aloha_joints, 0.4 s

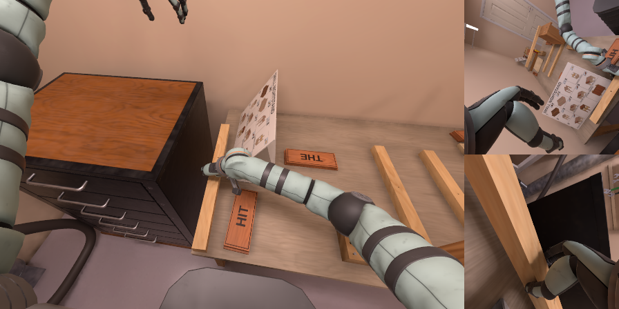R joints 60 9 -64 71 58 -51 -16, 499 137 785, 42 -1 -91, -2 100 -1, 34, tips 13 15 104, 18 61 105, 4 61 105. L joints 101 52 -44 44 142 -114 -39, 634 240 1240, 38 0 -93, 2 100 1, 63, tips 13 -1 105, 18 -77 106, 4 -77 106. Torso joints 249. Base. Head 8 44. Camera 137 13 1369, 62 10 -78, 13 -99 -2
[1.764, 0.900, -0.767, 0.763, 2.482, -1.985, -0.678, 0.79, 0.013, -0.001, 0.105, 0.018, -0.077, 0.106, 0.004, -0.077, 0.106, 1.044, 0.163, -1.123, 1.240, 1.007, -0.882, -0.271, 0.42, 0.013, 0.015, 0.104, 0.018, 0.061, 0.105, 0.004, 0.061, 0.105, 0.249, 0.000, 0.000, 0.000, 0.136, 0.775]

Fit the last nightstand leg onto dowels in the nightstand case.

[1.763, 0.901, -0.767, 0.766, 2.482, -1.984, -0.677, 0.79, 0.013, -0.001, 0.105, 0.018, -0.077, 0.106, 0.004, -0.078, 0.106, 1.049, 0.182, -1.117, 1.274, 1.017, -0.905, -0.255, 0.23, 0.016, 0.048, 0.093, 0.017, 0.039, 0.098, 0.004, 0.050, 0.101, 0.250, 0.000, 0.000, 0.000, 0.137, 0.774]
